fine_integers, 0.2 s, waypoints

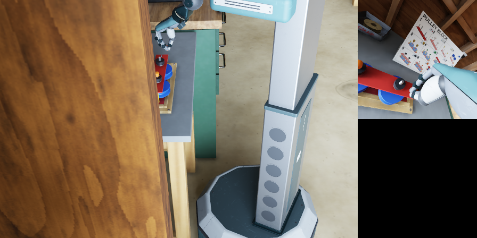R 398 34 991, 0 0 -100, 100 6 0, 0, tips 16 39 123, 22 44 122, 6 62 126. Base. Camera -408 1299 1847, 40 -66 -63, -87 -48 -6
39797,3441,99079,21526,22851,-30,0,1606,3881,12313,2192,4381,12187,626,6220,12553,0,0,0

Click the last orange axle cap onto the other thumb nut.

40782,6837,99079,20606,23723,14,0,1559,5859,11431,2088,4055,12026,520,4593,11785,10,1,-8
